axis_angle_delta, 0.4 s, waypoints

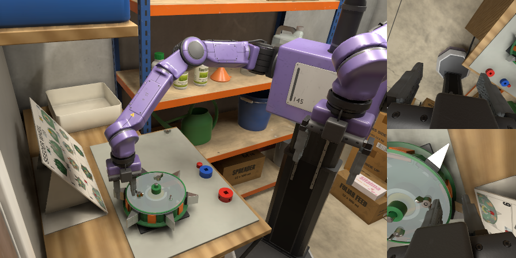R 620 -371 105, 0 -1 -100, 85 -52 0, 36. L 526 125 422, 0 0 -100, 0 -100 0, 94. Base. Camera 1067 184 770, -70 -49 -52, -61 79 7

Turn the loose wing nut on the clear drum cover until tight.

right position: -2.5 2.9 0.1; rotation: -0.01 0.01 1.00 7.4; gripper: 3.6
left position: -0.1 0.0 0.0; rotation: 0.48 -0.88 -0.01 0.1
base: 0.0 0.0 0.0
